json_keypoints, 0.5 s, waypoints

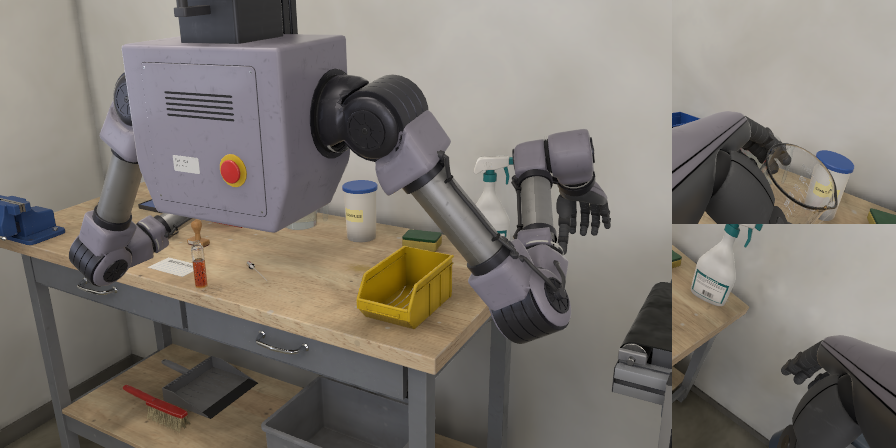R 486 -386 210, 0 0 -100, 100 0 0, 96, tips 15 -12 123, 26 105 124, 5 106 125, -16 106 122, -40 102 103. L 520 331 220, 62 -52 -58, -76 -59 -27, 63, tips 15 -8 124, 24 -85 126, 5 -86 126, -14 -84 122, -35 -80 109. Base. Camera -822 -680 718, 80 50 -34, 52 -85 -4
{"right": {"points": [486.4, -385.7, 330.2, 428.4, -386.0, 210.2, 544.4, -386.0, 210.2], "thumb": [15.0, -12.0, 123.1], "index": [25.9, 105.4, 124.4], "middle": [5.0, 106.3, 125.3], "ring": [-16.1, 106.2, 121.7], "little": [-39.7, 102.0, 103.2]}, "left": {"points": [445.9, 394.2, 289.5, 489.2, 306.7, 208.4, 551.8, 355.7, 231.1], "thumb": [15.0, -7.9, 124.4], "index": [23.9, -84.9, 125.6], "middle": [5.0, -86.2, 125.7], "ring": [-14.1, -84.1, 121.7], "little": [-34.9, -79.8, 109.3]}, "base": [0.0, 0.0, 0.000]}

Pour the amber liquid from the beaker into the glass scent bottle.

{"right": {"points": [486.3, -386.0, 330.5, 428.3, -386.1, 210.5, 544.3, -386.1, 210.5]}, "left": {"points": [536.7, 331.8, 244.7, 546.8, 229.8, 173.8, 610.3, 252.0, 183.3], "thumb": [17.8, -44.8, 117.3], "index": [23.9, -67.8, 123.5], "middle": [5.0, -72.9, 124.1], "ring": [-16.1, -79.1, 120.7], "little": [-35.3, -79.6, 109.3]}, "base": [0.2, 0.1, 0.000]}
